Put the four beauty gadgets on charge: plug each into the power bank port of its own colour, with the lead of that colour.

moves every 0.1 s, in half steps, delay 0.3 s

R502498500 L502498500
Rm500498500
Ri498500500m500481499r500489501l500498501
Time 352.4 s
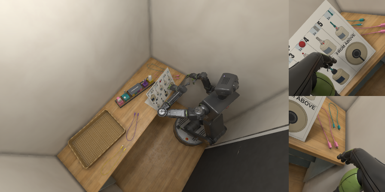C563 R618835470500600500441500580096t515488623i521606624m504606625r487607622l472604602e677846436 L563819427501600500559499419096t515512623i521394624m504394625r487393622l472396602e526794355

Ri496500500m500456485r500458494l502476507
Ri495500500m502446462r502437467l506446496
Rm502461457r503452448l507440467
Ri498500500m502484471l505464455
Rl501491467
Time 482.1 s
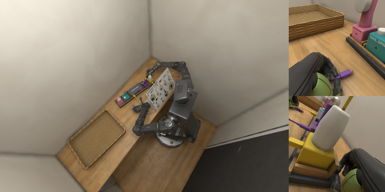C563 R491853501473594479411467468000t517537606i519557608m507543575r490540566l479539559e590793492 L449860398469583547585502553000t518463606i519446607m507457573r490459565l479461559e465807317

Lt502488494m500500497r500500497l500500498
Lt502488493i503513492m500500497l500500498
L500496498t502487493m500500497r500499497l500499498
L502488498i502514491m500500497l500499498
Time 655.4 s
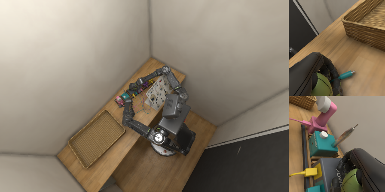C563 R442838445488599505401488500009t518530607i518564608m506544574r490540566l478539560e540762454 L433861366477597489462502592000t518463605i520449607m507457568r490460560l479460555e444777333

L502500496
L502490496
L502482496t502485492i503513491m500499499r500499499
L500484496
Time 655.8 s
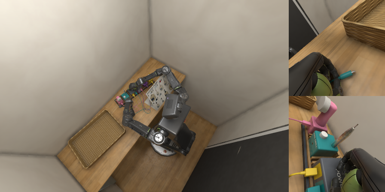C563 R442838445488599505401488500009t518530607i518564608m506544574r490540566l478539560e540762454 L433861366477597489462502592000t518463605i519449607m507456564r490459557l478459552e444777333

hold
Li503514491r499499499l500500499
hold
hold
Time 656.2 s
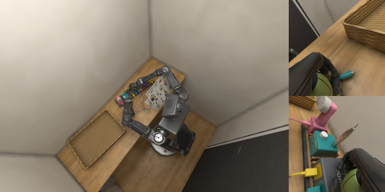C563 R441838445488599505401488500009t518530607i518564608m506544574r490540566l478539560e540762454 L433858366477597489462502592000t517463606i519449607m507455563r490458556l478458551e444776332

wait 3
L502494498502502500500
L502488500504506500500
L504478500506510498500
L504468500510516498500
L504456502514522498500
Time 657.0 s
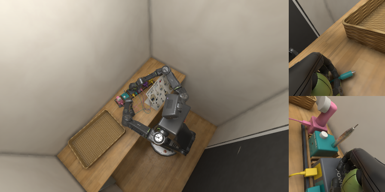C563 R441838445488599505401488500009t518530607i518564608m506544574r490540566l478539560e540762454 L433858366477597489462501593000t517463606i519450608m507455563r490457556l478458551e444776332

L506452504516526496500
L508454510516526496500
L508460516516528496500
L510464522516530496500
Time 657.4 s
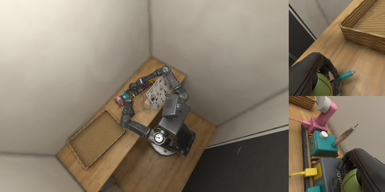C563 R441838445488599505401488500009t518530607i518564608m506544574r490540566l478539560e540762454 L434852367477597499473495596000t517463606i519450608m507455563r490457556l478458551e442769328

L510468528518532496500
L512472530520532496500
L512474532520532496500
L510474532520532496500
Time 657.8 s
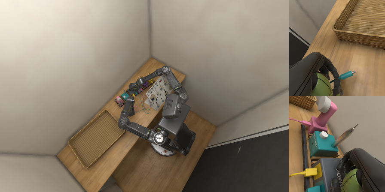C563 R442838445488599505401488500009t518530607i518564608m506544574r490540566l478539560e540762454 L436844371482597515493484598000t517463606i519450608m507455563r490457556l478458551e440761323

L510476532520532496500
L510486534518532496500
L508494536518532496500
L508506540520532494500
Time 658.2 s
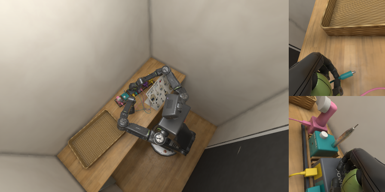C563 R442838445488599505401488500009t518530607i518564608m506544574r490540566l478539560e540762454 L438838379490594532516469594000t517463606i519450608m507455563r490457556l478458551e439758319

L506514540520532494500
L504520542520532496500
L504520544520532498500
L504520542518530498500
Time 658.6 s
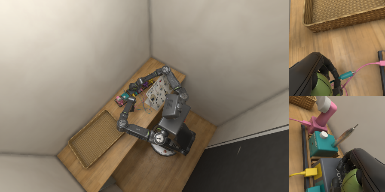C563 R442838445488599505401488500009t518530607i518564608m506544574r490540566l478539560e540762454 L441837388503589546536456582000t517463606i519450608m507455563r490457556l478458551e438758317

L502520540516526496500
L494520538512520496500
L488520534510514498500
L486516530506508500500
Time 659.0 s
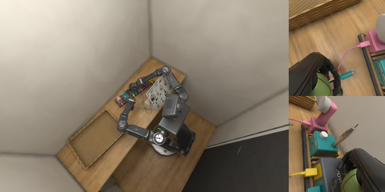C563 R441838445488599505401488500009t518530607i518564608m506544574r490540566l478539560e540762454 L442841398518581555552445565000t517463606i519450608m507455563r490457556l478458551e437764317

L488514524504506500500
L492510516
L496506508502502500500
hold
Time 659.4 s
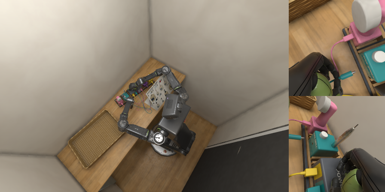C563 R441838445488599505401488500009t518530607i518564608m506544574r490540566l478539560e540762454 L440846406526577558558439555000t517463606i519450608m507455563r490457556l478458551e438769320

hold
hold
hold
L498498498
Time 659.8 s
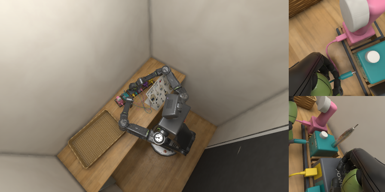C563 R441838445488599505401488500009t518530607i518564608m506544574r490540566l478539560e540762454 L439848409527576559559438553000t517463606i519450608m507455563r490457556l478458551e439771322

L496500498498500498500
L494502500494502496500
L494502502492502494500
L492502502492502494500
L492502502494504494500
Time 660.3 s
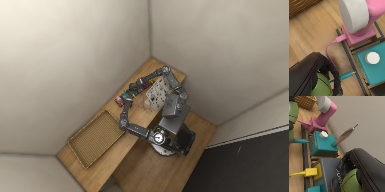C563 R442838445488599505401488500009t518530607i518564608m506544574r490540566l478539560e540762454 L438848409528577558558439553000t517463606i519450608m507455563r490457556l478458551e439771322

L494500500494502496500
L496498500
L498498498
hold
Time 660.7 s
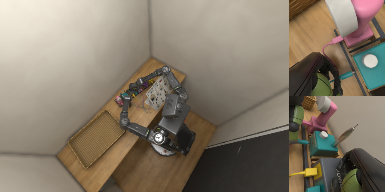C563 R442838445488599505401488500009t518530607i518564608m506544574r490540566l478539560e540762454 L436849410533578553557439555000t517463606i519450608m507455563r490457556l478458551e440773325

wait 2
R502500498 L500498500
R502502498 L500498502
R502502496 L500498504
R502502496 L498496502
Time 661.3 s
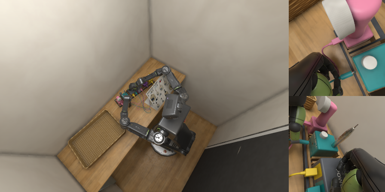C563 R442838445488599505401488500009t518530607i518564608m506544574r490540566l478539560e540762454 L436849410533579552556439556000t517463606i519450608m507455563r490457556l478458551e440774326

R502504496 L498498502
R502506498 L496498502
L496498502
R500506498 L496498504502500500500
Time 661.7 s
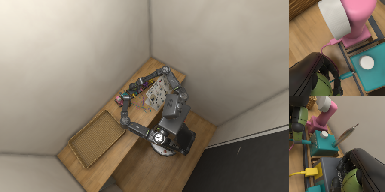C563 R442839445488599505401488500009t517530606i518564608m506544574r490540566l478539560e540762454 L435849411533579552556439556000t517463606i519450608m507455563r490457556l478458551e441774327

L498498502
hold
hold
Rt501499501
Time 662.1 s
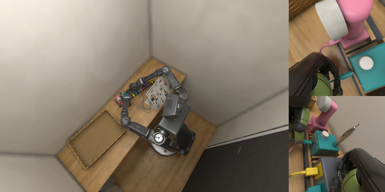C563 R442839445488599505401488500008t517530606i518564608m506544574r490540566l478539560e540763454 L435849412533579552556439556000t517463606i519450608m507455563r490457556l478458551e441774328

R502508498
R502514498t501499502 L496498502
R504518498 L494498506
R504524500 L494498508
R502526500 L492498510
R502526500t501497504
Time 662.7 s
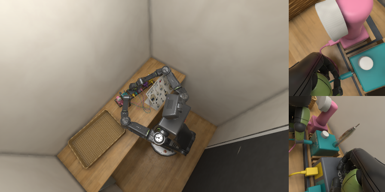C563 R442839445488599506401488500008t517530605i518564608m506544574r490540566l478539560e540763454 L435849412533578553556439556000t517463606i519450608m507455563r490457556l478458551e441774328

Rt502497505
Rt502496505
hold
hold
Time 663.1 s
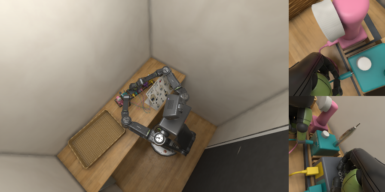C563 R442839445488599506401488500007t517532604i518564608m506544574r490540566l478539560e540764454 L435849413533579552556439556000t516463606i519449608m507455563r490457556l478458551e442775329

R502528500t502495505 L492496508
R502530500t503495506 L490496512
R502532500 L488496516
Rt503494506 L486496518
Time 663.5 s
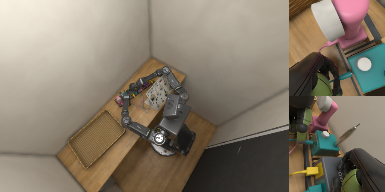C563 R442839445488599505401488500007t517532604i518564608m506544574r490540566l478539560e540763454 L434849413533579552556439556000t516463606i519449608m507455563r490457556l478458551e442775329

R502534502
hold
hold
Rt504493507 L488494516
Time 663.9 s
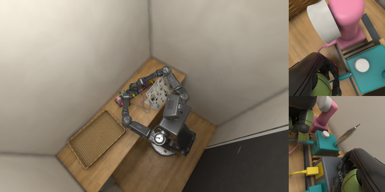C563 R442839445488599506401488500007t517532604i518564608m506544574r490540566l478539560e539764454 L434849414533579552556439556000t514463606i519449608m507455563r490457556l478458551e443776331

L486496518
Rt504492507 L484496520
L484496520
hold
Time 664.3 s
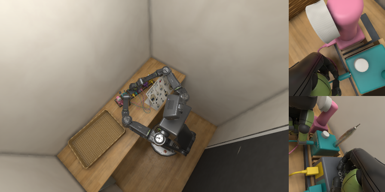C563 R442839445488599506401488500007t517532604i518564608m506544574r490540566l478539560e539764454 L434849414533579552556439556000t514463606i519449608m507455563r490457556l478458551e443776331

R502536500t504491507
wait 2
Rt504490506 L490498514
L492498510
R502528500 L494498506
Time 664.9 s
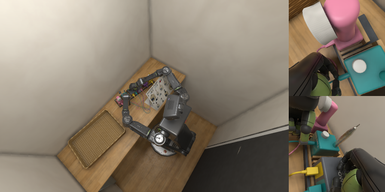C563 R442839445487599506401487500007t517532605i518564608m506544574r490540566l478539560e539764454 L433849415533579552556439556000t514463606i519449608m507455563r490457556l478458551e444776332

R502518500t505491507 L498498502
R502508498t504491506 L502498498
R502498496t504492504 L504498494
R504498496t503493503
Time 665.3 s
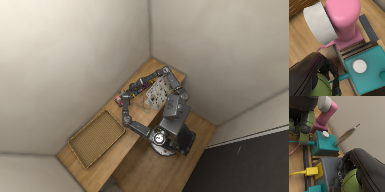C563 R442839445488599505401488500008t517530605i518564608m506544574r490540566l478539560e539763454 L433849415533579552556439556000t514463606i519449608m507455563r490457556l478458551e443776331

Rt502495502
Rt500498501
Rt499499500 L504496496
Rt499500499
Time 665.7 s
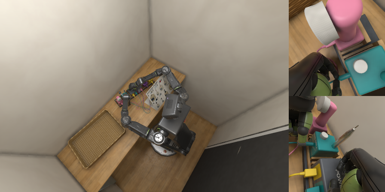C563 R441838445489599505401489500013t520526608i518564608m506544574r490540566l478539560e540763454 L433849414533578553556439556000t515463606i519450608m507455563r490457556l478458551e442775330

Rt498501498
Rt498502498 L502498498t504484491i503514490
R504494494 L500498500t504491495i502506494m500500502r500501502l500501501
R506486488502502500500t499502499 L498498502t503504499i499490499m500501504r500501504l501501503
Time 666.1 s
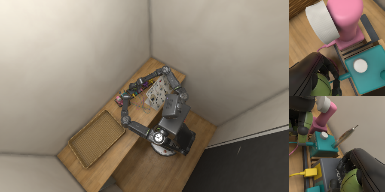C563 R441838445488599505401488500013t520526608i518564608m506544574r490540566l478539560e540763455 L434849414533579552556439556000t515463606i519450608m507455563r490457556l478458551e442775330

R510472482502504498500t499502500e500476496 Lt502513501i498479500m500503508r500502508l501502507
R514462476502506496500 Lt501516502i497479501m499501508r500501505l501501505
R518450466504508496500 L500494494t500513502i498483500m499500506
R522440458506508494500 L500486488t500505499i499490499m500499504r500500502l500500502
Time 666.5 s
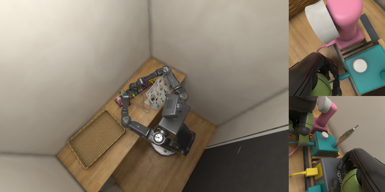C563 R442837444489599506401489500011t518528606i518564608m506544574r490540566l478539560e541762455 L434849414533578552556439556000t515463606i519447607m507455565r490458558l478459552e442775330

R524432454506508494500 L498474480
R526432454506510492500 L496464472m500500501r500500502l500500502e490472480
R528432454506510492500e502448482 L496454462i499500500r500500502
R532430452508508490500 L498444448i500501500
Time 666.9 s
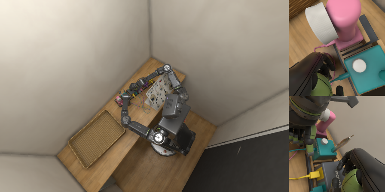C563 R446827439492599509401491506009t517529606i518564608m506544574r490540566l478539560e543755454 L433848414533578553556439556024t517480607i516424607m506457573r490460563l479461557e442774329

R534426450510506490500 L504434434i500502500
R538428450512506488500 L508432424i500503500
R538426450512506488500 L512430420i501504500
R538430454512506488500e498442464 L512432422
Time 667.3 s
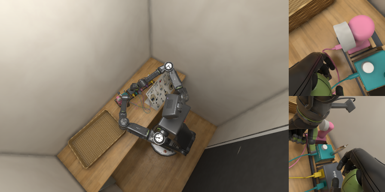C563 R452813429498599514401496512009t517529606i518564608m506544574r490540566l478539560e544744451 L433839407533578553557439556025t517479606i516423607m506456574r490460566l478461559e439766321

R534442460510504490500 L510440432
R528452470508504492500 L508450446
R518468480506504494500 L506468464
R510480488504502496500 L504480478
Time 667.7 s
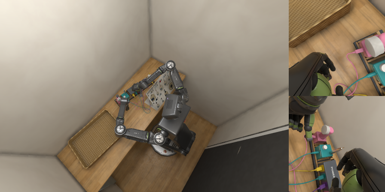C563 R461798419507597523401503516009t517529606i518564608m506544574r490540566l478539560e545732445 L434825390532578553556439556023t517479606i517427607m506456574r490460566l478461559e435757304

R506490496 L502490490
hold
hold
hold
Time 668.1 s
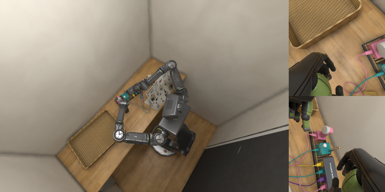C563 R465790415511595528402506519009t517529606i518564608m506544574r490540566l478539560e545726440 L435817382533578553556439556023t517479606i517427607m506456574r490460566l478461559e435753295

hold
hold
hold
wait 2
R500506504 L496504500502500500500t501491500i500504500
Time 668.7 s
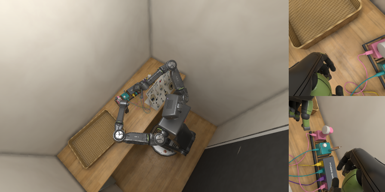C563 R465790415512595528402507519009t517529606i518564608m506544574r490540566l478539560e546726440 L435817381533578553556439556023t517479606i517427607m506456574r490460566l478461559e435753295

R494514508498498502500 L488512502504500500500
R486528516494498504500 L476528506510498500500i500504500
R478540522492496508500 L462542510514496500500t500501500i500504501
R472556530490494510500e494542526 L450558512518496500500t500502500i501504500
R466566536488494512500e494550530 L440566514522494500500t500501500i501504500
R464574540486494512500e494558532 L436572514522494500500i500501500
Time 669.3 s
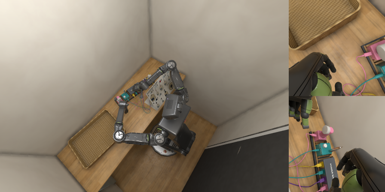C563 R464793417510596526402506518009t517529606i518564608m506544574r490540566l478539560e545728442 L432820382533576555556437554012t517471606i517431607m506457574r490460566l478461559e434756294

R466572542488494512500e494562530 L440570518522494500500t500497499i500504499m500500499r500500499
R472562540490494510500e498554524 L460558526516496500500t500498500i500501500m500499500r501500500
R478552536492494510500e498546518 L482540534510498500500t501495498i501505498m500500499r500500499l501500499
R482546534494492508500 L498526536t500500501i500500501m500500501r500500501l501500500
